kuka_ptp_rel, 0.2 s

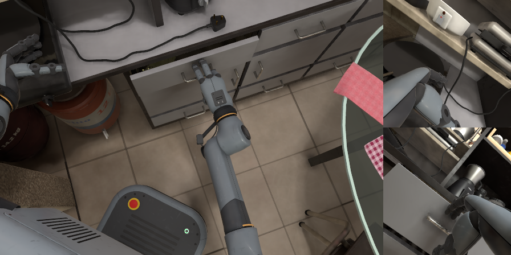R joints 12 15 -43 72 -11 13 29, 584 39 67, 50 50 -70, 49 50 71, 72, tips 17 2 123, 28 91 124, 6 91 124, -13 40 67. L joints -46 12 29 143 -145 43 -95, 400 357 279, 83 -38 -40, -31 -92 24, 96, tips 17 13 122, 29 -106 124, 6 -107 125, -18 -107 121. Torso joints 565. Camera 239 -102 947, 22 11 -97, 44 -90 -1

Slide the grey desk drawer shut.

R: PTP_REL {A1 1.34, A2 -1.16, A3 -0.03, A4 -1.77, A5 0.34, A6 -0.02, A7 -0.25}
R: GRIP(74.2)
